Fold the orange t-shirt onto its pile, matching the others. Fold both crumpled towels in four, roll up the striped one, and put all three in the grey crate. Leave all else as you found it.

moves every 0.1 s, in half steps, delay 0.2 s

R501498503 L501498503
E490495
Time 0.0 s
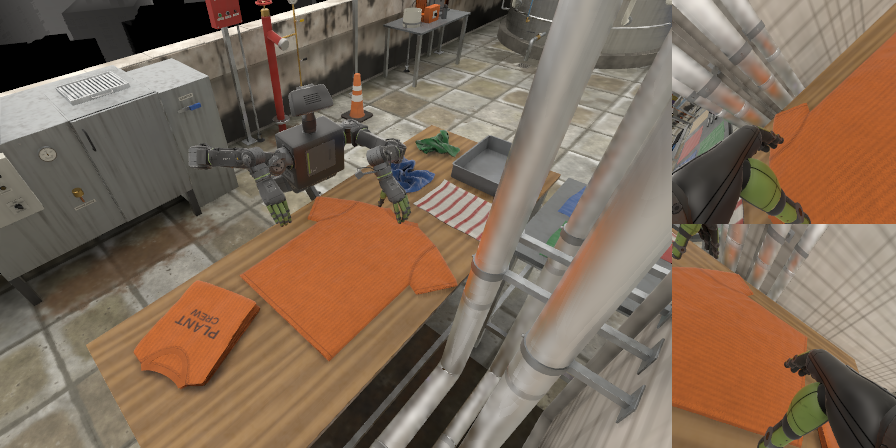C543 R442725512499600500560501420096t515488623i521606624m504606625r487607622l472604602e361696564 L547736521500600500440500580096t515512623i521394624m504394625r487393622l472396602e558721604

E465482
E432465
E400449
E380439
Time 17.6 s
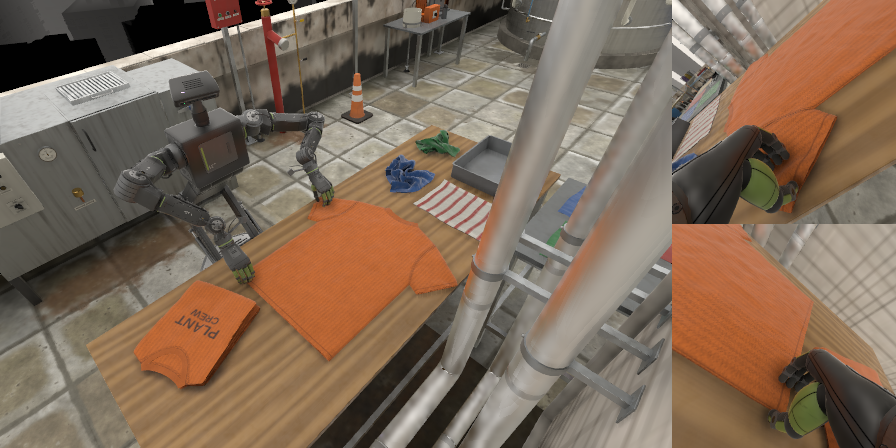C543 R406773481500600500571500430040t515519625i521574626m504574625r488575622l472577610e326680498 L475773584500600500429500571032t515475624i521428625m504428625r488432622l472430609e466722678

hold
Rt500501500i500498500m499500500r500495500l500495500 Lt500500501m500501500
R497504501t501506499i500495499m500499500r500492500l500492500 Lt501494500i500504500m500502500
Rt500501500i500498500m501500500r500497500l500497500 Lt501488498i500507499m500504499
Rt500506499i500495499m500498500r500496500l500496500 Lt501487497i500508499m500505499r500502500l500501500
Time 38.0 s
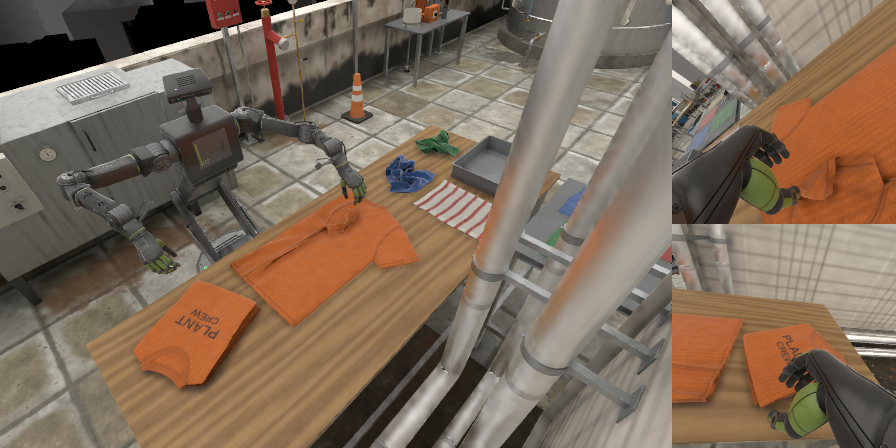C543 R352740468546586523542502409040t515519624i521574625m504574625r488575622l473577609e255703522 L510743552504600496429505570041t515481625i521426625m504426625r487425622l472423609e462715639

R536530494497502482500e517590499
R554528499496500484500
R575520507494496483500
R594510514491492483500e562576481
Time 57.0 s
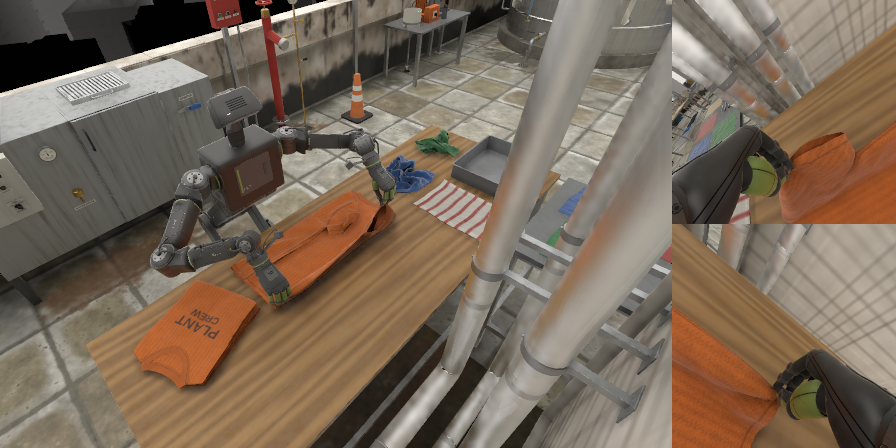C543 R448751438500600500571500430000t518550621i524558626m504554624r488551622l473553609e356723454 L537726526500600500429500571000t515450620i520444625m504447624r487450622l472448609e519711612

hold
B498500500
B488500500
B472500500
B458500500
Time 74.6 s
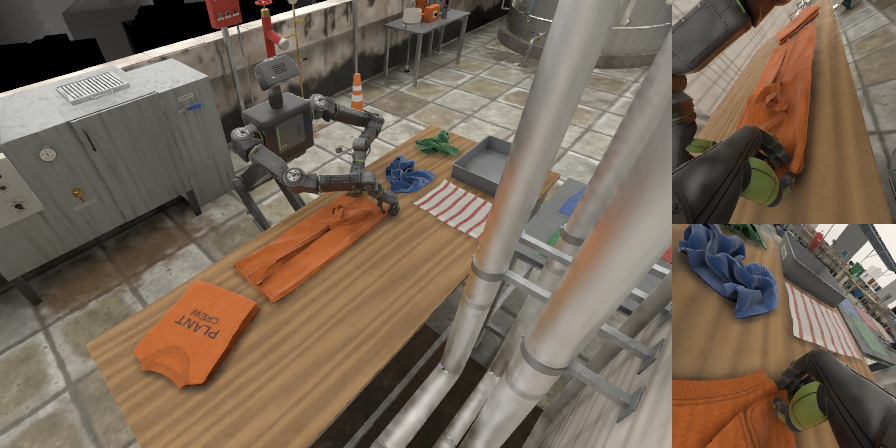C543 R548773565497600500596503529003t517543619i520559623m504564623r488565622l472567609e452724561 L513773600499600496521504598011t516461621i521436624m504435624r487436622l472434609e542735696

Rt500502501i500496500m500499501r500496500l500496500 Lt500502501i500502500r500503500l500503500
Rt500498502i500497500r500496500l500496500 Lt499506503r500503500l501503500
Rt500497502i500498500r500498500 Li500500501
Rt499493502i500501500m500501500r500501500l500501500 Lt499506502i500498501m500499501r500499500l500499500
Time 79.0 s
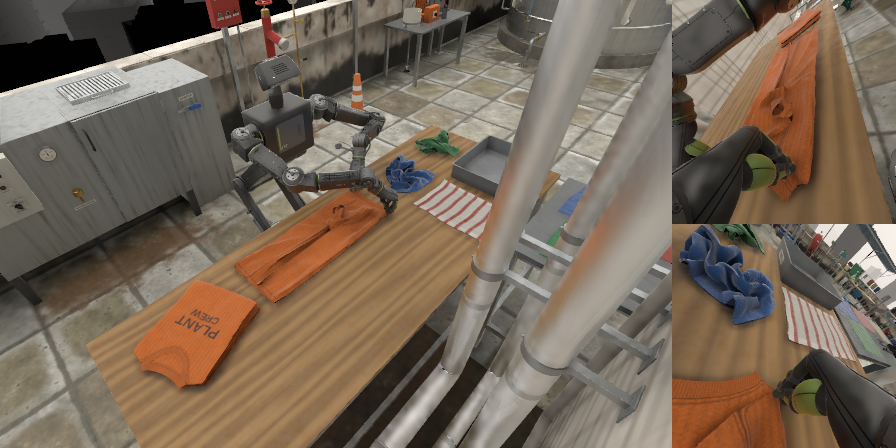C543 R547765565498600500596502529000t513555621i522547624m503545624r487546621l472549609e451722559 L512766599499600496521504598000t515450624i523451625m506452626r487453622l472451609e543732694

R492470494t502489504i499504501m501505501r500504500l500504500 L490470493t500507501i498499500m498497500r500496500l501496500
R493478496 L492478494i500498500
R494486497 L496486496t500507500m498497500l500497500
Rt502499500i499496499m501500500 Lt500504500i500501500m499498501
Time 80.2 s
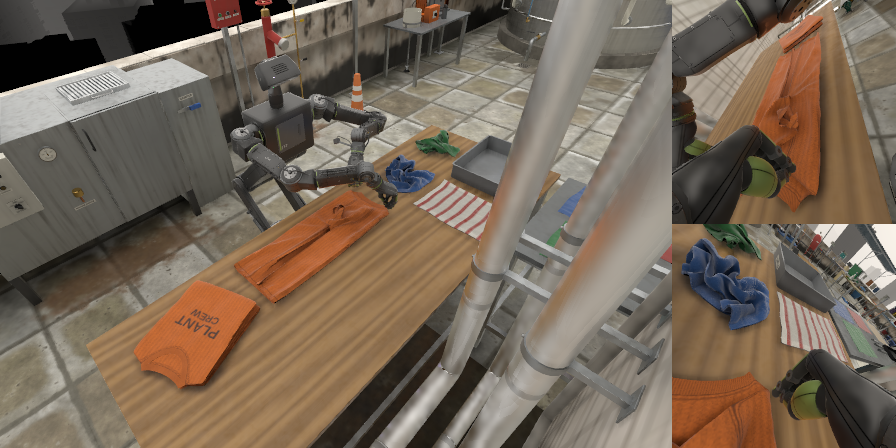C543 R546759563498600500596502529000t514552619i523547625m503546624r487550621l472553609e450719557 L511759598499600496521504598000t513453621i524450625m502451625r487450622l472447609e544730691

R492498500501518499500t496482502i503513503m499509502r500508500l500506500 L494498497500484500500t499514502i501490502m499492501r500493500l500494500
R490498499500524500500t496483503i503511503m498511503r500505500l500505500 L496498496503480500500t500509501i500492501m500494500r500495500
R489498500499526499500t496480503i502512502m499514503r500509500l500508500e487496484 L496498496503476500500t501510501i500489501m501491500r501492500l500494500
R490500501499528499500t499492502i500506502m500507501r500504500 L496500496500476500500t501503501i498497499m501496500r500496500l500496500
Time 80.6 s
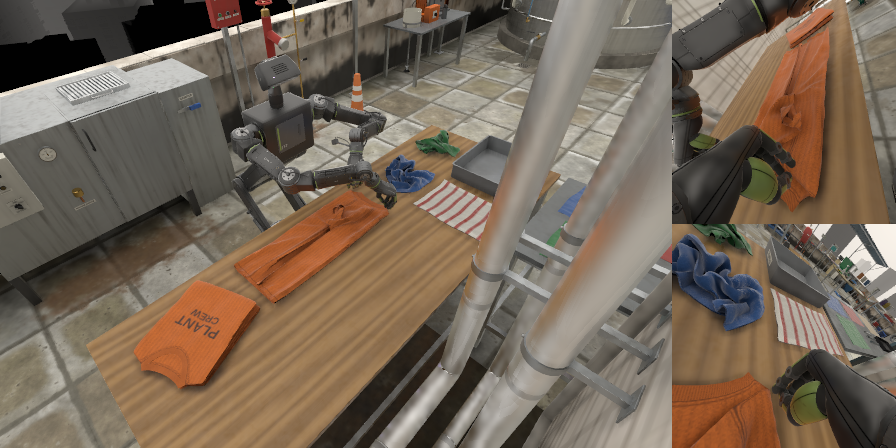C543 R545759563498600500599502517001t512539620i526558627m502554626r487556621l472558609e447720554 L510759597499600497510503599008t512465622i525441627m501442627r487444622l472442609e544731689

R490500501500528500500t501492502i498507501m501507500r500505500l500507500 L496502496500476500500t501507501i498494499m501493499r500492500l500493500
R491502503501528499500t502498501i499503500m501503499l501503500 L496502496501476499500t501502501i498500499m501498499r500496500l500495500
R491502503501528499500t502494501i498505499m501507499r500508500l501507500 L497500497503476500500t501506500i499495499m501494499r500492500l500492500
R490502501500528500500t502499501i498500498m501502499r500503500l500502500 L497502497503476500500t501502500i499499499m501498499r500497500l500497500
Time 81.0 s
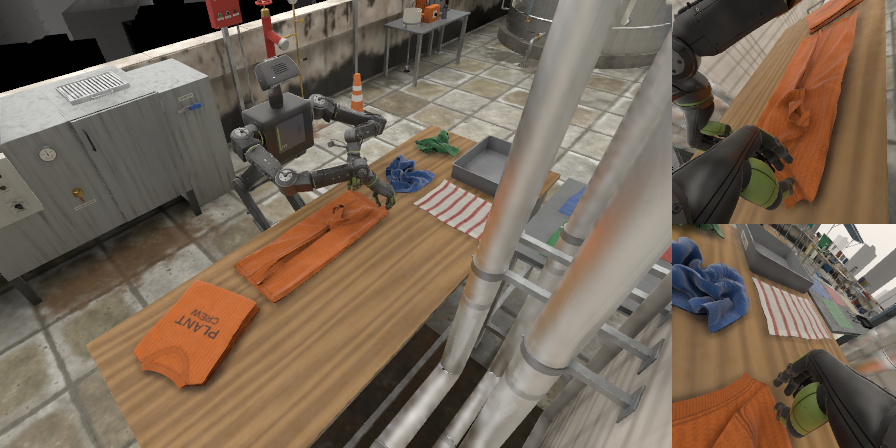C543 R543760564499600500600501496020t512529622i525565628m503563626r487562621l472565609e445720552 L510760596500600497492503600021t513471623i523434627m503435626r487436622l472435609e543732686

R491502503499526499500t502493501i498508499m501507500r500508500l500507500 L496504496501476499500t501507501i499494500m500494500r500493500l500493500
R493504501499526499500t501498501i498502499m500503500r500502500l500502500 L494504497501476499500t501503501i499498500m501498500r500497500l500497500
R493506501500528500500t501493501i499507499m500508500r500507500l500507500 L496504499503476500500t501506501i499494500m501494500r500493500l500493500
R493506504500528500500t501498501i499501499m500502500r500502500l500502500 L497506497503476500500t500501500i500499499m500499500r500499500l500498500
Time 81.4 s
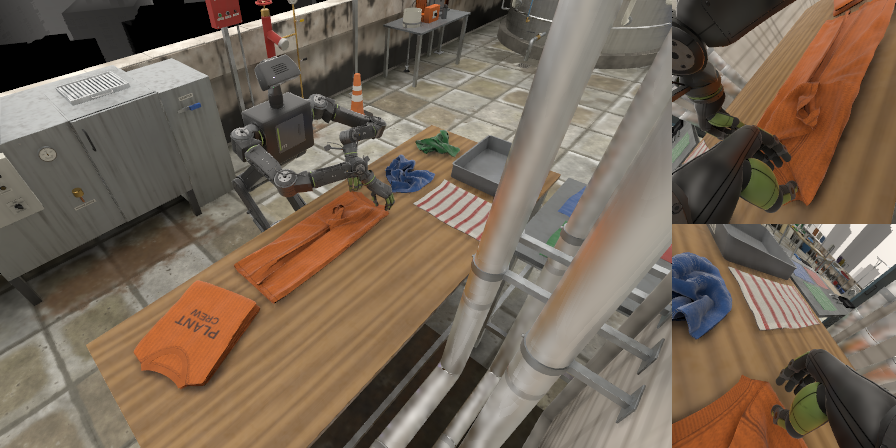C543 R542761564500600500597500475031t514524623i523571627m504569626r487570621l473572609e444720551 L510761596500600499474501596031t515477624i521430626m504430626r487430622l472428609e542734682

R493514504500524500500t501495500i499505499m500505500r500506500l500506500 L497514497500478500500t500505500i500495500m500494500r500495500l500495500e496506484
R494524506500518500500t501498501i499501500m500501500r500502500l500502500 L497524497500480500500t500501500i500499500m500499500r500499500l500499500
R496526504500514500500t500496501i499504500m500504500r500504500l500504500 L497526497500486500500t500504500i500496500m500496500r500496500l500496500
R496524501500510500500 L499522499500490500500
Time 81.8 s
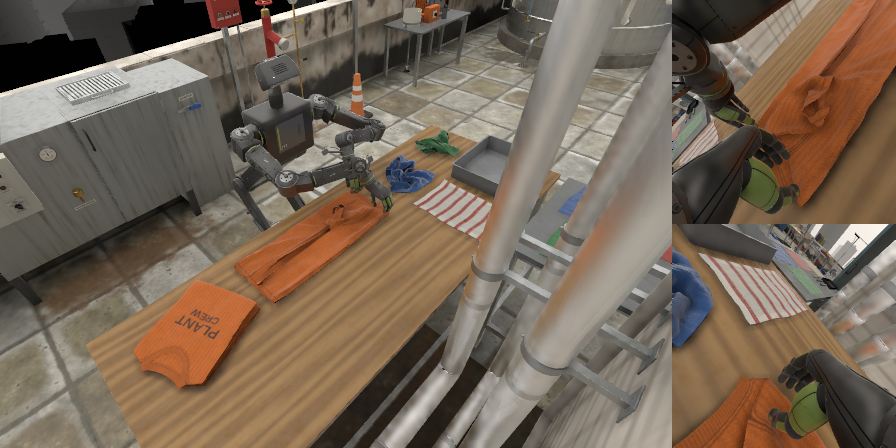C543 R541764565500600500591500458040t515519624i521574626m504574626r487575621l472577610e445722553 L510765595500600500458500591039t515480624i521426626m504426626r487425622l472423610e541736678

R496514501500506500500 L499514501
Li500499500
hold
hold
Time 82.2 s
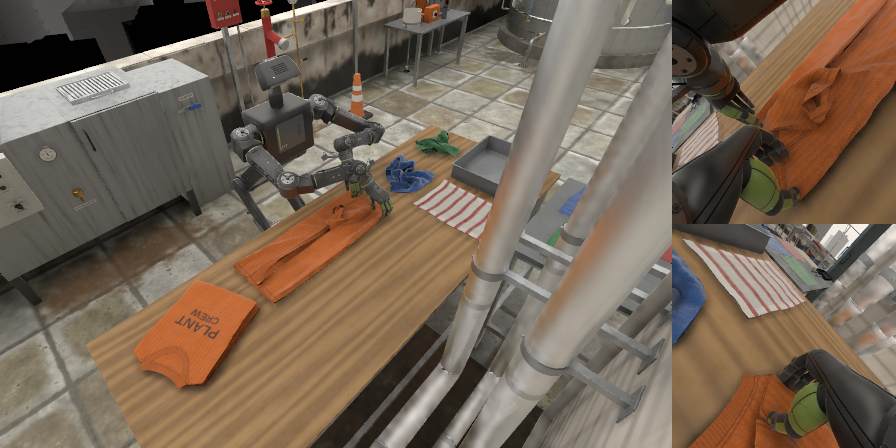C543 R541768565500600500588500453045t515517625i521577626m504577626r487577621l472579610e445724554 L510768595500600500454500589044t515483624i521424626m504423626r487423622l472421610e540738678

R497500500 L499500499
R497504500 L499504499
R497508500 L497508500
R499510499 L497510500
R497510500 L497512500500498500500
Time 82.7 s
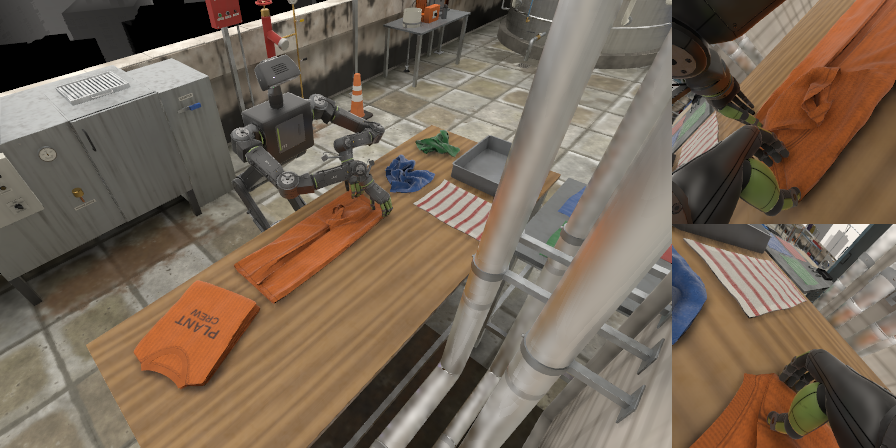C543 R541769565500600500589500454045t515517625i521577626m504577626r487577621l472579610e445725554 L510769595500600500454500589044t515483624i521424626m504423626r487423622l472421610e540739679

R497510500e500500500 L497512500
R497508500 L497508500
R497506500 L497504500
Rt501500499 L499504501
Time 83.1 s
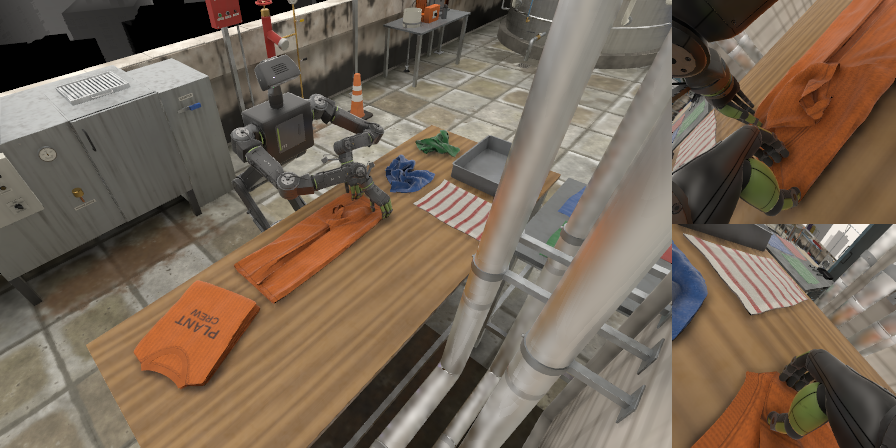C543 R541771565500600500589500454045t514516625i521577626m504577626r487577621l472579610e445725554 L510772595500600500453500588044t515483624i521424626m504423626r487423622l472421610e540740679

hold
Ri501500499
Rm501500500 Lt501501500
Rt501501500i500499500m501499500r500496500l500496500 Lt501499500i500501500r500505500l501504500
Rt501508499i500496500m500497499r500494500l500494500 L499502499t501493499i500504499m500502499r500507500l501506500
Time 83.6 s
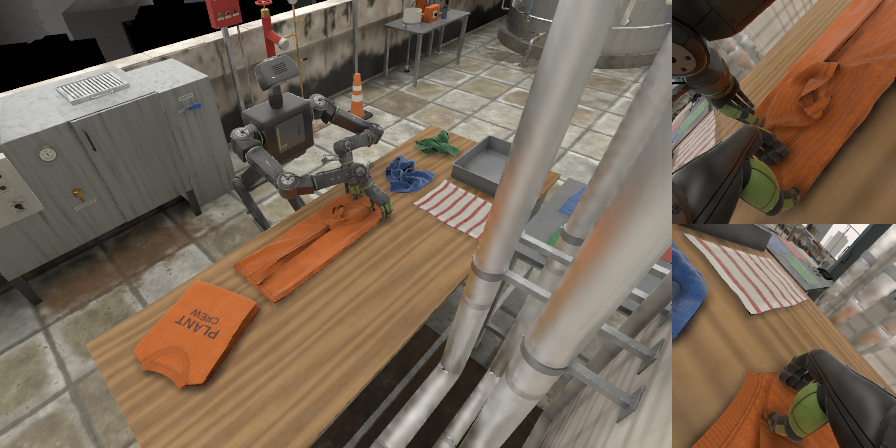C543 R541772565500600500589500454046t514516624i521577625m504577626r487577621l472579610e445725554 L510772595500600499453500588044t515483624i521424626m504423625r487423622l472421610e540740679

Rt502516498i500492499m500495499 Lt501486498i500507499m500504499
R496504501t502522496i500489498m500494498r500497500 Lt501483497i500509499m500505499
Rt502519496i499490499m500494499r500497500l500497500 Lt501484496i500510498m500505499r500502500l500502500
Rt501509498r500496500l500496500 Lt500491498i500508499m500505500r500503500l500504500
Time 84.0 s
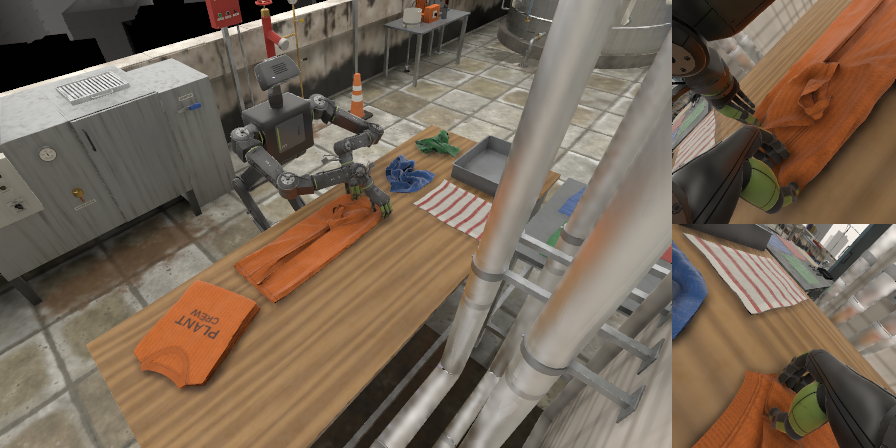C543 R541772565500600500589500454028t516528622i521570624m504572624r487571621l472573610e445725554 L510772594500600499453500588028t516471623i521428625m504427624r487430622l473427610e540740679

Rt500499501i500498501m500497501r500495500l500495500 L499500501t500500501i500504500r500504500l500505500
Rt499496502r500495500l500496500 Lt499504502i500501501
R494502500t499494502i500502501m500500501r500499500l500499500 L499500499t499506502i500499501r500501500l500501500
R493502501t499491503i500505501m500503501r500504500l500504500 Lt499509502i500497501m500499501r500497500l500497500
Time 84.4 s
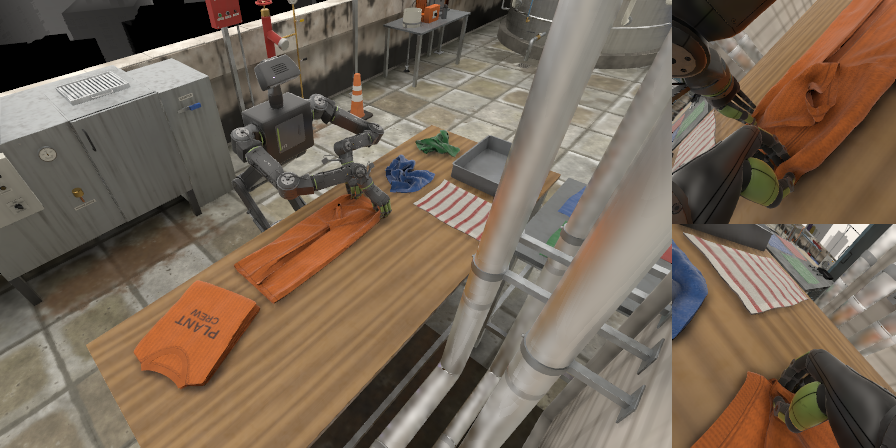C543 R541772565500600500589500454016t516535622i521565624m504567625r487566621l472568610e445726554 L510772594500600500453500588018t516465622i521434625m504431624r487433622l473432610e540740679

Rt499488502i500506501m500504500r500507500l500506500 Lt499510502i500495501m500498501r500495500l500495500
Rt499489502i500506501l500505500 Lt500509502i500494501
Rt500490501i501505500m500502500 Lt500507501i500494501m500498501
Rt500492501 Li500494500
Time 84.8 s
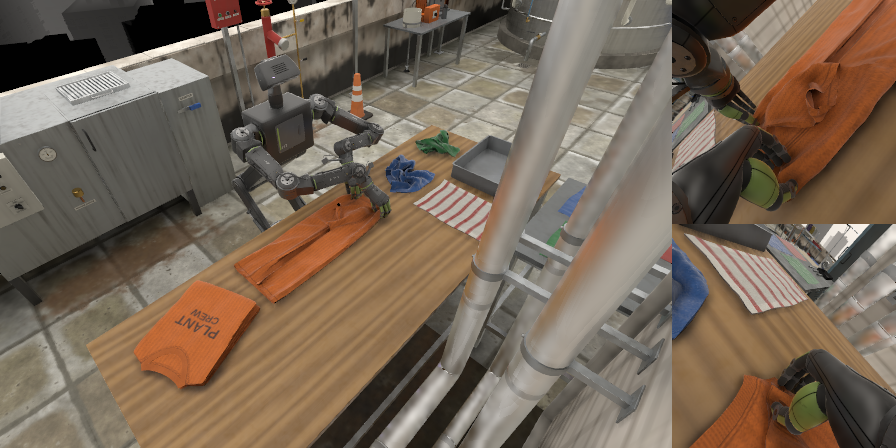C543 R540772565500600500589500454027t515527624i521569625m504570625r487571621l472572610e445726553 L510772594500600500453500588028t515474624i521433625m504430625r487430622l473428610e540740679

Rt500492501i500501500 Lt500501499m500498500
Rt500497500r500497500l500498500 Lt500498499i500497500m501500500r500501500l500501500
Rt500506499i500497500m500499500r500495500l500496500 Lt500497499i500497500r500505500l500504500
Rt501515497i500493499m500497499 L500500497t501490499i500503500m500502500l500505500
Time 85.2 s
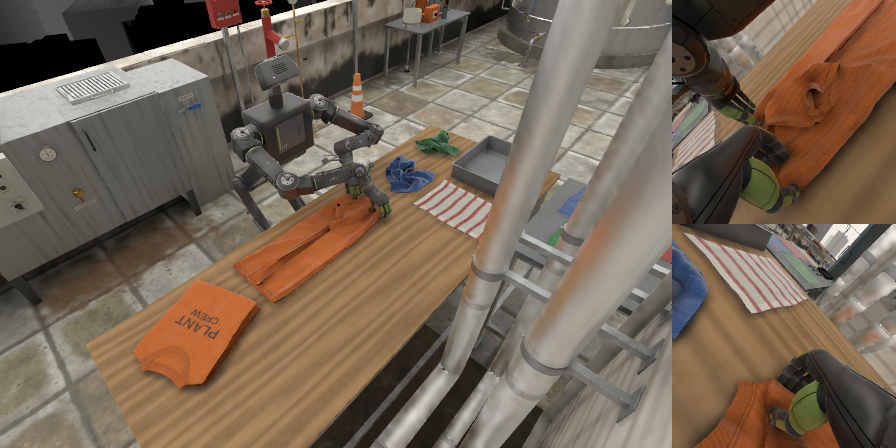C543 R540772565500600500589500454035t515522624i521573625m504572625r487572621l472573610e445725553 L510772594500600500453500588034t515478624i521429625m504429625r487429622l473427610e540740679

R496502501t500503500i500498500m500499500r500497500l500497500 Lt501482496i500507499m500505499
Rt501507499i500495499m500497499r500497500l500497500 Lt502476493i500511498m500507498
Rt501509498i500494499m500495499l500497500 Lt501485496r500502500l500502500
Rt501508498r500498500 Lt500497500i500504500m500503500r500503500l500503500
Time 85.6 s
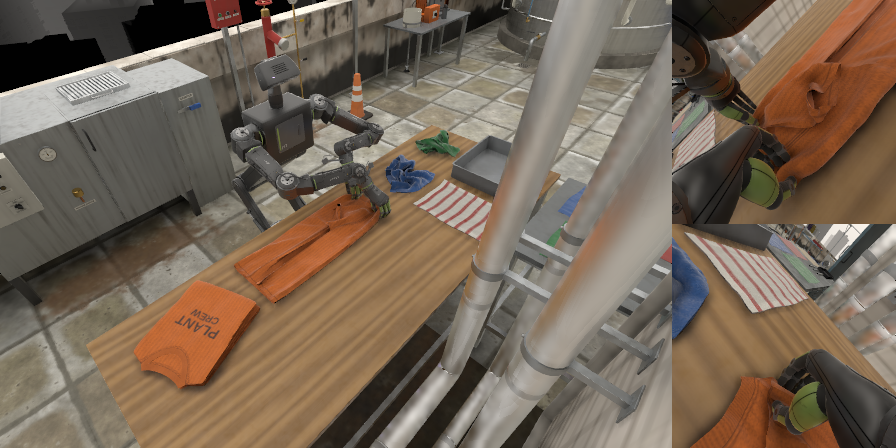C543 R540772565500600500589500454024t515531623i521569625m504570625r487567621l472569610e445726553 L510772594500600500453500588017t516465622i521434624m504432624r487434622l473432610e539740679

Rm500497500r500498500l501497500 Lt499505503i500501501r500504500l500504500
R496500501t500499501r500497500l501497500 Lt499506503i500500501r500504500l500504500
L499500499t499505502m500501501r500502500l500502500
Rt499497501r500498500l500498500 Lt500507501i500499500m500499501r500499500l500498500
